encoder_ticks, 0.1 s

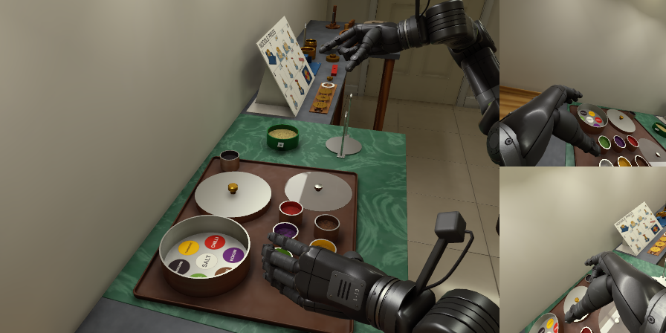R joints 9 107 44 132 72 -85 137, 420 -337 389, 81 31 -50, 37 -93 2, 72, tips 15 -12 123, 15 106 124, 6 43 74, -10 40 66, -21 39 60. L joints 51 36 -10 120 68 -71 61, 500 120 261, 13 -85 -50, -97 0 -24, 96, tips 15 12 123, 21 -106 124, 4 -106 125, -13 -107 122, -28 -104 102. Torso joints 223. Camera 565 547 676, 4 -84 -54, -100 -5 -1
2155,3271,2544,3547,2872,1083,3609,72,15,-12,123,15,106,124,6,43,74,-10,40,66,-21,39,60,2634,2457,1932,3412,2822,1245,2741,96,15,12,123,21,-106,124,4,-106,125,-13,-107,122,-28,-104,102,223

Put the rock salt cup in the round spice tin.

2195,3226,2476,3546,2869,1106,3588,72,15,-12,123,15,106,124,6,43,75,-10,40,66,-21,39,60,2632,2456,1932,3412,2821,1246,2740,96,15,12,123,21,-106,124,4,-106,125,-13,-107,122,-28,-104,102,224
